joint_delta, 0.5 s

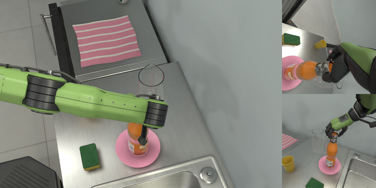R joints -55 102 42 85 17, 353 -626 283, 42 -2 -91, 4 100 0, 43, tips 15 18 124, 22 75 125, 4 76 125, -13 70 122. Torso joints 927. Camera -133 -930 1232, 49 29 -82, 49 -87 -1

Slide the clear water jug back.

R500500500501500514t500493500i500508500m500507500r500513500
